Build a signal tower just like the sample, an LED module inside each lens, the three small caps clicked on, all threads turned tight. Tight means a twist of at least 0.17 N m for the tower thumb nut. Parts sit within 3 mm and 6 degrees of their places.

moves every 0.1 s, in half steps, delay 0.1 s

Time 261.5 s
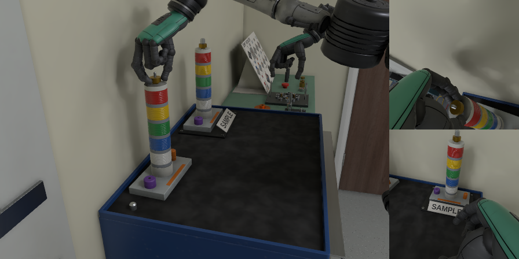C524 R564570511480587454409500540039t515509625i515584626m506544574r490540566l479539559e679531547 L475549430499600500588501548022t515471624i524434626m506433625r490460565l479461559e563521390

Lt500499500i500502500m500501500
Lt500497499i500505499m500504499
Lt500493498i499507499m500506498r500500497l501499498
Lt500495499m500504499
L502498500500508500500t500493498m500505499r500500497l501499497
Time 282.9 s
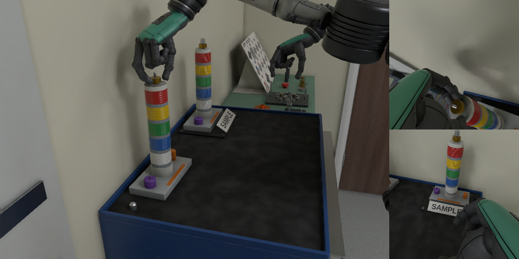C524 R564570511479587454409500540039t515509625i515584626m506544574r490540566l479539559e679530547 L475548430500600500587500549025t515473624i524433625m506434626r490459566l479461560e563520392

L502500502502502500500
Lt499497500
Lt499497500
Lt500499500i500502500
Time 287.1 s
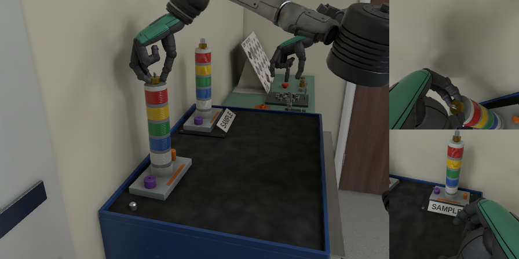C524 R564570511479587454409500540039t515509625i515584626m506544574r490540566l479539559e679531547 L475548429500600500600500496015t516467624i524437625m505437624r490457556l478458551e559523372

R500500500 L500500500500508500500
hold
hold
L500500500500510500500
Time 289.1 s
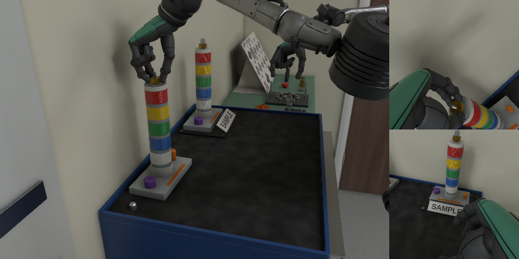C524 R564570511479587454409500540039t515509625i515584626m506544574r490540566l479539559e679531547 L475548429500600500590500456015t517467624i525438625m505437625r490457556l478458551e559526368

L498500498502526500500
L498500498500520500500
L498500498
hold
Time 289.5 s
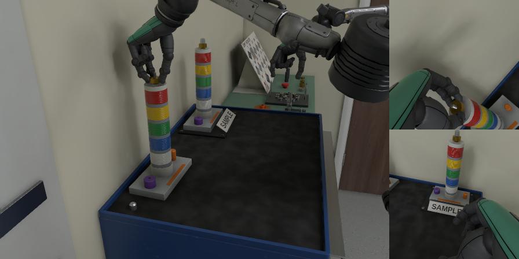C524 R564570511479587454409500540039t515509625i515584626m506544574r490540566l479539559e679531547 L475548429499600500584501446015t517467624i525438625m505437625r490457556l478458551e559526368

hold
L498500498500514498500t495472488
L498500498500526498500
L498500498500520500500
hold
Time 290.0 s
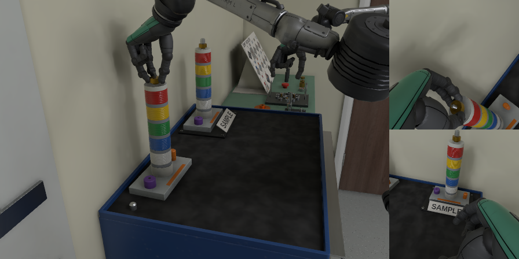C524 R564570511479587454409500540039t515509625i515584626m506544574r490540566l479539559e679531547 L475548429500600500579500438015t517467624i525438625m505437625r490457556l478458551e559526369

hold
L498500498500510500500
L498500498500516500500
L498500498500512500500
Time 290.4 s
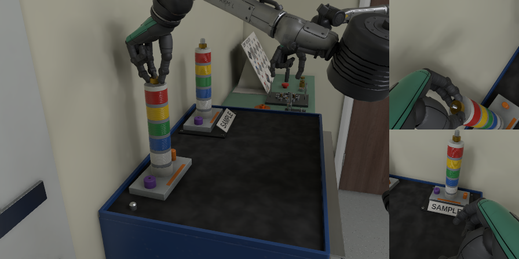C524 R564570511479587454409500540039t515509625i515584626m506544574r490540566l479539559e679531547 L475548429500600500575500434015t517467624i525438625m505437625r490457556l478458551e559527369

Lt494472487
hold
hold
L498500498500510500500
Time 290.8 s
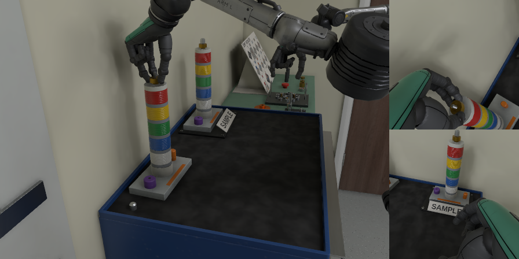C524 R564570511479587454409500540039t515509625i515584626m506544574r490540566l479539559e679531547 L475548429500600501572501431015t517467624i525438625m505437625r490457556l478458551e559527370

L498500498500518500500
L498500498500514500500
hold
Lt493472487
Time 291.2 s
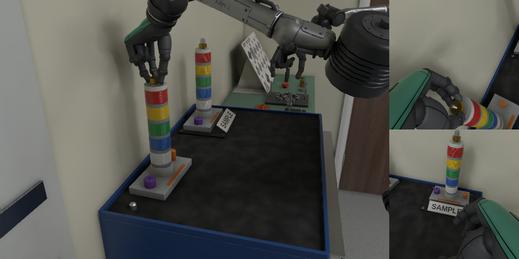C524 R564570511479587454409500540039t515509625i515584626m506544574r490540566l479539559e679531547 L475548429500600501566501425015t517467624i525438625m505437625r490457556l478458551e559526372

hold
L498500498498504500500
L498500498498510498500
L498502498500516498500
L498502498500512500500
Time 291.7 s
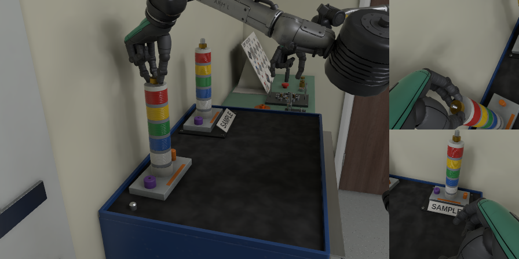C524 R564570511479587454409500540039t515509625i515584626m506544574r490540566l479539559e679531547 L475548429500600500564500423015t517467624i525438625m505437625r490457556l478458551e559526373

L498500498500506500500
hold
Lt492472487i496516494
L498500498500500500500
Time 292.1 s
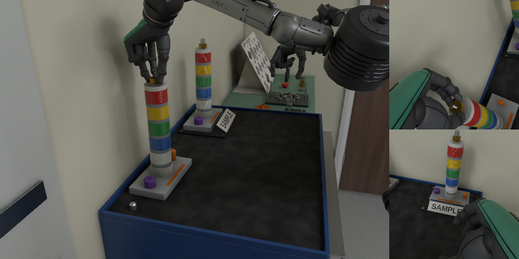C524 R564570511479587454409500540039t515509625i515584626m506544574r490540566l479539559e679531547 L475548429500600500560500420015t517467624i525438625m505437625r490457556l478458551e559525375

L498500498500486500500
Re502500500 L498500498500474502500e498502468
L498502498500468502500
L500500498500468500500
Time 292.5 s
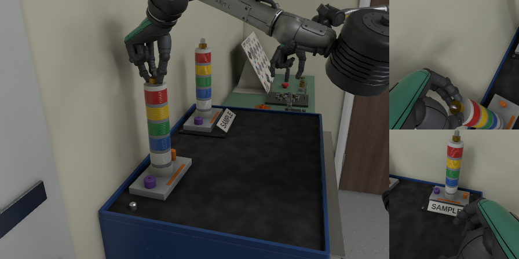C524 R564570512479587454409500540039t515509625i515584626m506544574r490540566l479539559e679531547 L475548429500600500570501429015t514467623i524438625m505436625r490457556l478458551e559526371

L497500496500480500500
hold
Li497515495
Lt499472489
L498500498
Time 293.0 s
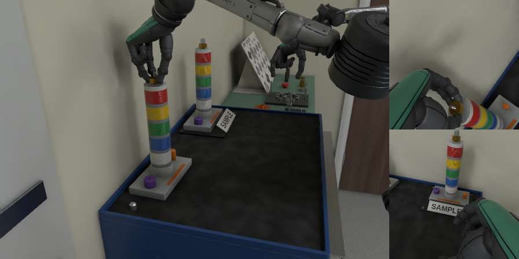C524 R564570512479587454409500540039t515509625i515584626m506544574r490540566l479539559e679531547 L475548429500600501578501438015t510468623i524438625m505436625r490457556l478458551e559526368

Lt500472488m501514494
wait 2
Lt501471487m500513494
L500500500500500500500
Lt502471487
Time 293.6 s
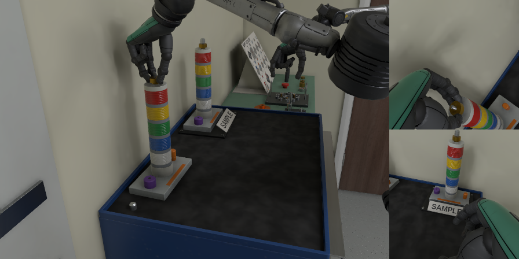C524 R564570511479587454409500540039t515509625i515584626m506544574r490540566l479539559e679531547 L475548429500600501578501438016t511468624i524439625m507436625r490457556l478458551e559526368

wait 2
Lt502478492i498511496m499510496
Lt500492498i499504499m500504499
Lt500501500i500499500m500499500
Li500499500
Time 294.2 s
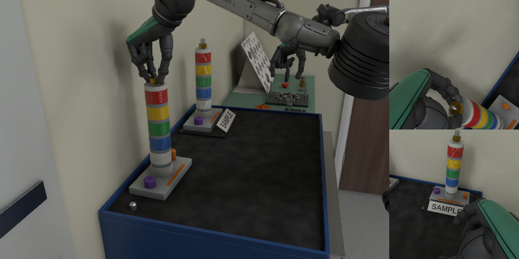C524 R564570511479587454409500540039t515509625i515584626m506544574r490540566l479539559e679531547 L475548429499600501579501438017t512469624i524438625m507435625r490457556l478458551e559526368

Lt499501500i500498500m500498500
Lt499502500i500498500m500498500
Lt500506500i500494500m500495500r500501501l500501501
Lt502508500i500493500m500494500r500503503l500500503
Lt503505500m500497500r500502506l500501504
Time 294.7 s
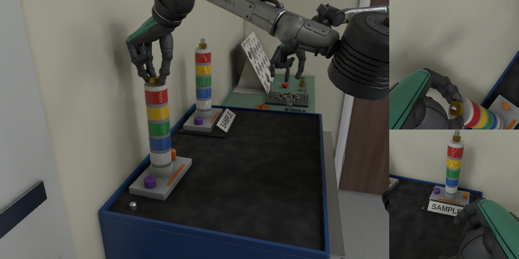C524 R564570511479587454409500540039t515509625i515584626m506544574r490540566l479539559e679531547 L475548429500600500578501438028t511474624i524433625m507430625r490458557l478459552e559526368

Lr500501504
Lt502500500r500500503l501502504
Lr500500502
Lm499500500r500500502l501501503
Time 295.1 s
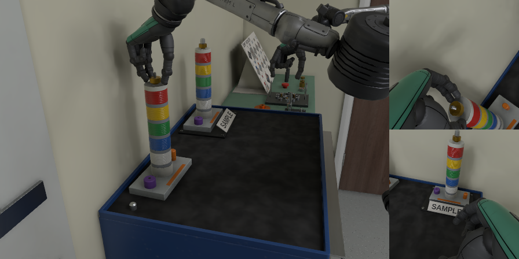C524 R564570511479587454409500540039t515509625i515584626m506544574r490540566l479539559e679531547 L475548429500600501578501438034t514478624i524429625m507428625r490460562l478460557e559526368

Lr500500502
Lr500500502
L500498498t500501500i500499500m500499500r500500502l500500501
L497486496
L497470494i500499500
L499450490500498500500
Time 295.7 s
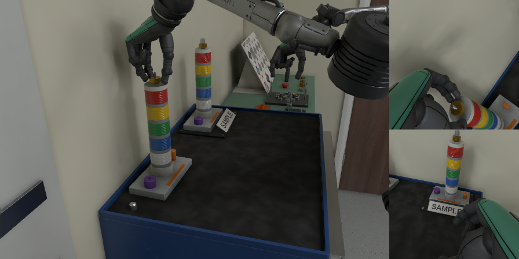C524 R564570511479587454409500540039t515509625i515584626m506544574r490540566l479539559e679531547 L475547429500600501578501438036t515478624i524428625m506428625r490460565l479461560e559525369

L495444480498496500500
L488480455498494500500
L478528428500492500500
L472560417502492500500
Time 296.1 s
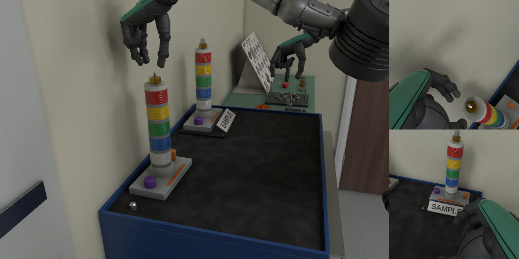C524 R564570512479587454409500540039t515509625i515584626m506544574r490540566l479539559e679531547 L474539424500600500580500440036t515479624i524428625m506427625r490460566l478461560e560521370

L475574423500492498500
L478580430500490500500
L481584438500490500500e507536449
L484588446500492500500
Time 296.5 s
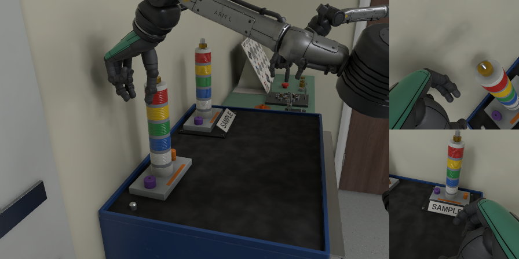C524 R564570511480587454409500540039t515509625i515584626m506544574r490540566l479539559e679531547 L468554407500600500584500446036t515479624i524428625m506427625r490460566l478461560e559530358

L488594455500492500500
L490602469500490500500
L494604487502490500500
L498598500502492500500
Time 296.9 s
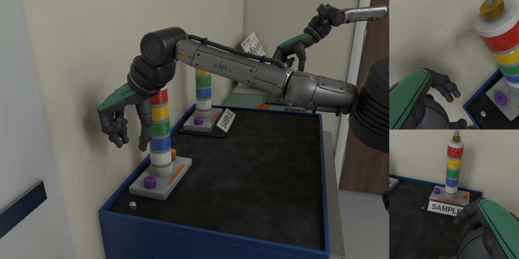C524 R564570511479587454409500540039t515509625i515584626m506544574r490540566l479539559e679531547 L465575397500600500587500452036t515479624i524428625m506427625r490460566l478461560e561539350

L501586508500494500500
L502566512500494500500
L501546508
L501524504
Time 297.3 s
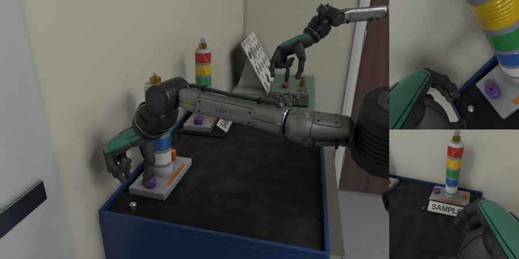C524 R564570511480587454409500540039t515509625i515584626m506544574r490540566l479539559e679531547 L465594398501600500590500457036t515479624i524428625m506427625r490460566l478461560e562547351

hold
hold
hold
hold
L488526502t500498501i500503500m500503500
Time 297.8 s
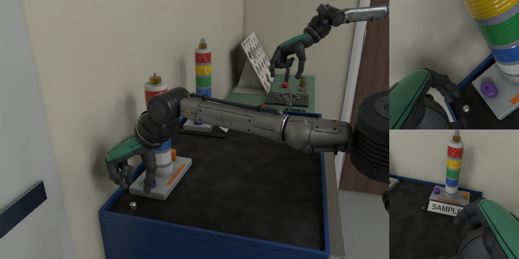C524 R564570511479587454409500540039t515509625i515584626m506544574r490540566l479539559e679531547 L465597398500600500590500457036t515479624i524428625m506427625r490460566l478461560e562548351

L476554503t500496501i500505500m500505500
L482558504t500495500i500505500m500505500
L494542501t500494500i500505500m500505500
L500526500t500494500i500505500m500505500
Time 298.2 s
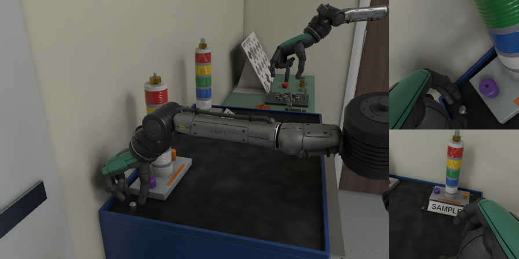C524 R564570511479587454409500540039t515509625i515584626m506544574r490540566l479539559e679531547 L462606399501600500590500457028t515475625i524432625m506432625r490460566l478461560e561551358

L502516500i500505500m500505500
L502508500t500495500i500505500m500505500
Lt500495500i500505500m500505500
Lt500494500i500505500m500505500
